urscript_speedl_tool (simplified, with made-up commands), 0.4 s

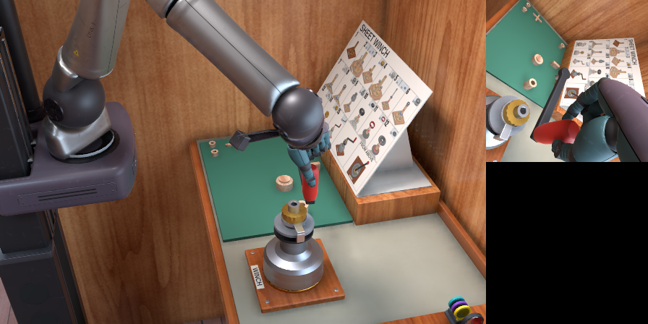R 101 649 884, 26 96 4, -4 -3 100, 14, tips 15 27 124, 15 66 125, 6 45 63, -10 42 56, -22 42 51. Base. Camera 954, -2 57 82, 100 3 0

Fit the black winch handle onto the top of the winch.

speedl(in_tool([0.041, -0.179, -0.008, 0.01, -0.01, 0.04]), a=5)
rq_move(254)
set_thumb([0.000, 0.000, 0.000])
set_index([0.000, 0.000, 0.000])
set_middle([0.000, 0.000, 0.000])
set_ring([0.000, 0.000, 0.000])
set_little([0.000, 0.000, 0.000])
set_base([0.000, 0.000, 0.000])
